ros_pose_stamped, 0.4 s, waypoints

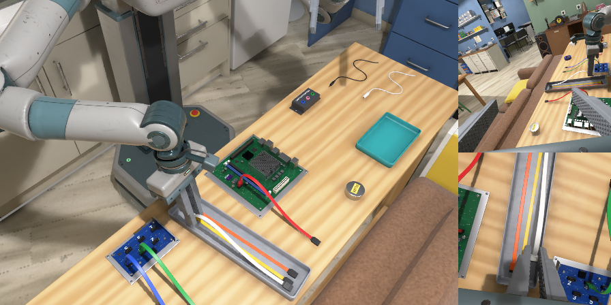R 617 -430 62, 20 3 -98, 13 -99 0, 13. L 630 40 327, 52 -80 -31, -85 -46 -23, 128. Camera 977 -720 832, -43 47 -77, 73 68 2
right_pose: {position: {x: 0.6168, y: -0.4300, z: 0.0622}, orientation: {x: -0.993, y: -0.063, z: -0.100, w: 0.008}}
right_gripper: {position: 0.0129}
left_pose: {position: {x: 0.6304, y: 0.0404, z: 0.3272}, orientation: {x: 0.658, y: -0.471, z: 0.547, w: 0.214}}
left_gripper: {position: 0.1280}

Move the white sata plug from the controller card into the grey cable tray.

right_pose: {position: {x: 0.6049, y: -0.4321, z: 0.0404}, orientation: {x: -0.996, y: -0.063, z: -0.057, w: 0.005}}
right_gripper: {position: 0.0000}
left_pose: {position: {x: 0.6303, y: 0.0404, z: 0.3272}, orientation: {x: 0.658, y: -0.471, z: 0.547, w: 0.214}}
